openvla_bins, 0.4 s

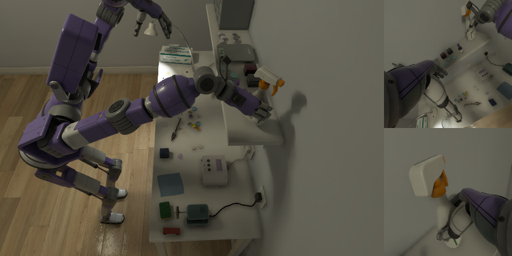R 228 -87 849, 60 1 80, 62 63 -47, 71, tips 16 4 124, 20 89 125, 3 91 125, -13 88 122. L -148 -348 929, -8 61 78, -100 -1 -9, 96, tips 15 12 123, 21 -106 124, 4 -106 125, -13 -107 122. Camera 1194, 3 -61 -79

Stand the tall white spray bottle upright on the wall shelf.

129 131 140 128 128 128 150 128 128 128 128 128 128 128 128 128 128 128 128 128 128 128 128 128 128 255 128 128 128 128 128 128 128 128 128 128 128 128
